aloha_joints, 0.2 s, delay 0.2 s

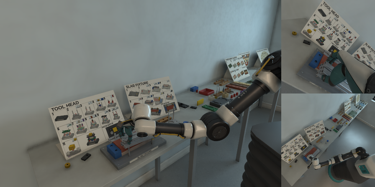R joints 38 4 63 -32 -76 58, 609 -368 136, 5 -8 -100, 52 -85 10, 39, tips 16 19 124, 24 72 125, 6 72 125, -10 42 57, -22 41 52. Torso joints 462. Base. Camera 614 412 664, -11 -93 -35, -99 13 -4
[0.658, 0.074, 1.091, -0.564, -1.333, 1.011, 0.40, 0.016, 0.019, 0.124, 0.024, 0.072, 0.125, 0.006, 0.072, 0.125, -0.010, 0.042, 0.057, -0.022, 0.041, 0.052, 0.462, 0.000, 0.000, 0.000]

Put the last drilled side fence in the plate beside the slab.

[0.662, 0.078, 1.083, -0.564, -1.324, 1.012, 0.25, 0.020, 0.062, 0.107, 0.022, 0.050, 0.119, 0.005, 0.051, 0.117, -0.010, 0.044, 0.056, -0.021, 0.041, 0.051, 0.462, 0.000, 0.000, 0.000]
